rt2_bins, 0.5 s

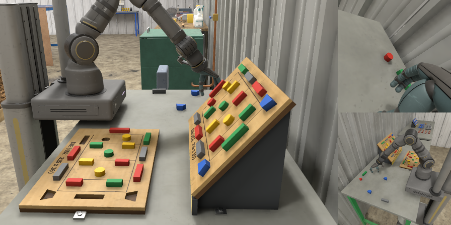R 524 98 72, 0 0 -100, 92 40 0, 46, tips 13 10 104, 18 68 105, 3 69 105. Base. Camera 424 -1124 433, -5 94 -34, 100 5 -1

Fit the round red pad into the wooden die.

0 198 185 122 128 129 144 110 128 128 128 128 128 128 128 128 128 128 128 128
